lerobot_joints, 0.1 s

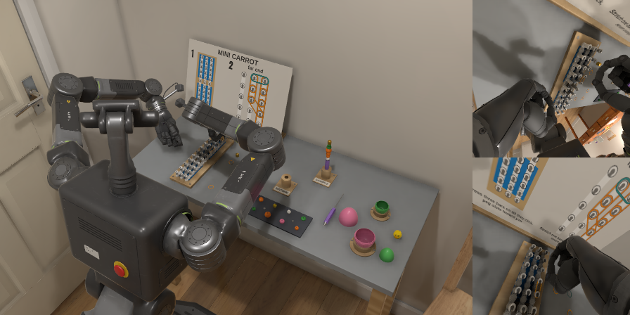R joints 108 1 -96 82 61 -86 94, 568 84 55, 0 0 -100, 98 -18 0, 0, tips 17 40 107, 20 50 108, 7 44 70, -10 41 62, -21 39 56. L joints -58 132 46 83 162 -76 59, 464 185 73, -55 -84 -5, -14 3 99, 0, tips 17 -40 106, 20 -52 108, 6 -44 68, -10 -42 60, -22 -40 55. Torso joints 168. Base. Camera -419 -680 1132, 59 42 -69, 54 -84 -5
{"right_j1.pos": 107.9, "right_j2.pos": 0.8, "right_j3.pos": -96.3, "right_j4.pos": 81.9, "right_j5.pos": 60.7, "right_j6.pos": -86.3, "right_j7.pos": 93.7, "right_grip.pos": 0, "right_thumb_x.pos": 17.1, "right_thumb_y.pos": 40.2, "right_thumb_z.pos": 106.9, "right_index_x.pos": 19.9, "right_index_y.pos": 49.9, "right_index_z.pos": 108.0, "right_middle_x.pos": 6.7, "right_middle_y.pos": 43.6, "right_middle_z.pos": 69.8, "right_ring_x.pos": -9.5, "right_ring_y.pos": 40.7, "right_ring_z.pos": 62.3, "right_little_x.pos": -21.0, "right_little_y.pos": 39.4, "right_little_z.pos": 55.9, "left_j1.pos": -57.9, "left_j2.pos": 131.8, "left_j3.pos": 46.0, "left_j4.pos": 82.8, "left_j5.pos": 161.6, "left_j6.pos": -76.2, "left_j7.pos": 59.2, "left_grip.pos": 0, "left_thumb_x.pos": 17.0, "left_thumb_y.pos": -39.9, "left_thumb_z.pos": 105.6, "left_index_x.pos": 19.7, "left_index_y.pos": -51.6, "left_index_z.pos": 107.5, "left_middle_x.pos": 6.3, "left_middle_y.pos": -44.1, "left_middle_z.pos": 67.6, "left_ring_x.pos": -10.1, "left_ring_y.pos": -41.5, "left_ring_z.pos": 60.2, "left_little_x.pos": -21.7, "left_little_y.pos": -40.1, "left_little_z.pos": 54.7, "t1.pos": 167.5, "forward.pos": 0.0, "left.pos": 0.0, "turn_left.pos": 0.0}

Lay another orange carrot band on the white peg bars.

{"right_j1.pos": 107.9, "right_j2.pos": 1.4, "right_j3.pos": -96.3, "right_j4.pos": 82.8, "right_j5.pos": 60.7, "right_j6.pos": -87.4, "right_j7.pos": 95.2, "right_grip.pos": 0, "right_thumb_x.pos": 17.6, "right_thumb_y.pos": 43.8, "right_thumb_z.pos": 105.1, "right_index_x.pos": 19.8, "right_index_y.pos": 46.6, "right_index_z.pos": 106.2, "right_middle_x.pos": 6.7, "right_middle_y.pos": 43.7, "right_middle_z.pos": 69.9, "right_ring_x.pos": -9.6, "right_ring_y.pos": 40.7, "right_ring_z.pos": 62.4, "right_little_x.pos": -20.6, "right_little_y.pos": 39.4, "right_little_z.pos": 55.9, "left_j1.pos": -57.9, "left_j2.pos": 131.8, "left_j3.pos": 46.0, "left_j4.pos": 82.8, "left_j5.pos": 161.6, "left_j6.pos": -76.2, "left_j7.pos": 59.2, "left_grip.pos": 0, "left_thumb_x.pos": 17.4, "left_thumb_y.pos": -41.3, "left_thumb_z.pos": 105.2, "left_index_x.pos": 19.5, "left_index_y.pos": -50.3, "left_index_z.pos": 106.7, "left_middle_x.pos": 6.3, "left_middle_y.pos": -44.1, "left_middle_z.pos": 67.7, "left_ring_x.pos": -10.2, "left_ring_y.pos": -41.8, "left_ring_z.pos": 60.6, "left_little_x.pos": -20.8, "left_little_y.pos": -39.9, "left_little_z.pos": 54.1, "t1.pos": 167.5, "forward.pos": -0.1, "left.pos": 0.1, "turn_left.pos": 0.0}
